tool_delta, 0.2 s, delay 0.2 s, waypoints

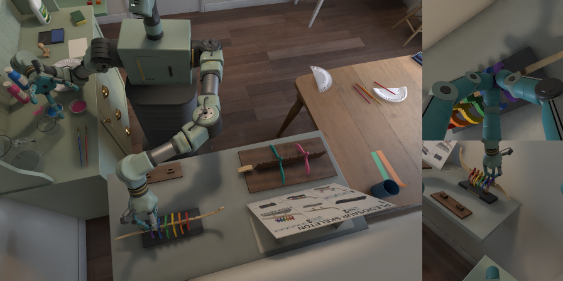R -539 757 511, 69 7 -72, -72 18 -67, 142, tips 0 -82 147, 71 41 147, -71 41 147. L -169 871 86, 17 78 -61, -97 3 -23, 2, tips 0 12 146, 6 -4 146, -5 -4 146. Base. Camera 1017, 4 90 43, 100 -5 0

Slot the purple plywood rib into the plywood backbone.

R500500500500500500500 L492500509500500498502t500485491i483511487m517511487 B500499500
